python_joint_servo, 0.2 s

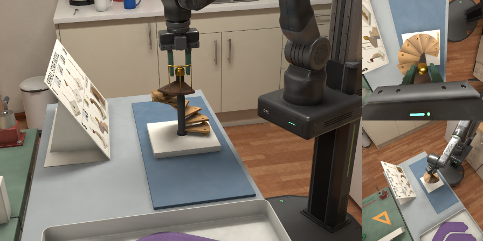R joints -4 30 75 0 76 -61, 572 -29 1099, 0 0 -100, -90 43 0, 37. Torso joints 484. Base. Camera 1287 1057 1572, -49 -75 -44, -83 56 -3
arm.servo_j([-0.070, 0.523, 1.301, 0.000, 1.318, -1.060])
arm.gripper.move(0.037)
torso.move(0.484)
base.move(0.000, 0.000, 0.000)

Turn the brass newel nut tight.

arm.servo_j([-0.071, 0.523, 1.298, -0.001, 1.321, -1.549])
